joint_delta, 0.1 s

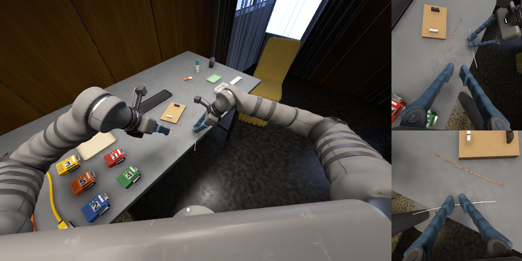R joints 61 40 -72 108 -127 77 -35, 514 -47 879, 13 49 -86, 97 -26 0, 12. L joints 52 43 -49 143 -160 118 12, 420 95 1005, 41 -34 -85, -51 -85 10, 16. Camera 94 -6 1418, 60 -5 -80, -9 -100 0

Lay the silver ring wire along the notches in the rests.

R515496490468552508397501 L659434293464461514667500
